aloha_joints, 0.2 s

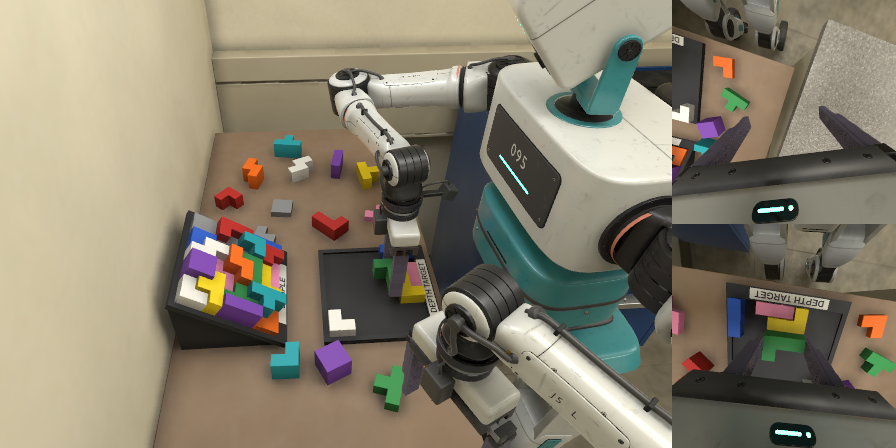R joints 79 27 -86 128 81 -95 106, 299 -65 52, 0 0 -100, 10 99 0, 71. L joints 96 72 -85 131 99 -97 80, 329 282 138, 0 0 -100, -34 94 0, 128. Torso joints 379. Base. Camera 526 560 778, -13 -73 -67, -99 17 1
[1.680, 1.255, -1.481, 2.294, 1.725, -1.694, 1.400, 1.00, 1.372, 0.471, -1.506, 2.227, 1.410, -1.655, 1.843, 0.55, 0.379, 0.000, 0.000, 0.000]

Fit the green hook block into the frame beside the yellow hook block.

[1.680, 1.255, -1.481, 2.294, 1.725, -1.694, 1.400, 1.00, 1.355, 0.473, -1.524, 2.223, 1.382, -1.644, 1.840, 0.49, 0.379, 0.000, 0.000, 0.000]
